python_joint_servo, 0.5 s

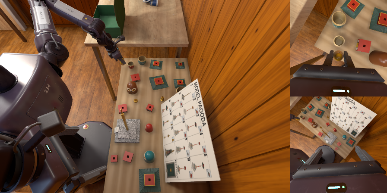R joints 16 141 30 113 -50 67 -61, 382 -182 468, 30 35 -89, 73 -68 -2, 110. L joints 46 128 -66 136 -47 -7 -46, 305 480 88, 34 17 -92, 46 -89 0, 33. Torso joints 614. Base. Camera 528 -244 819, -5 52 -85, 100 8 -1
right.servo_j([0.278, 2.454, 0.515, 1.969, -0.868, 1.162, -1.071])
right.gripper.move(0.110)
left.servo_j([0.798, 2.227, -1.144, 2.379, -0.812, -0.128, -0.803])
left.gripper.move(0.033)
torso.move(0.614)
base.move(0.000, 0.000, 0.000)

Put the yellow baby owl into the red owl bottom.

right.servo_j([0.277, 2.455, 0.515, 1.968, -0.867, 1.161, -1.072])
left.servo_j([0.751, 2.102, -1.048, 2.254, -0.886, -0.122, -0.799])
left.gripper.move(0.020)
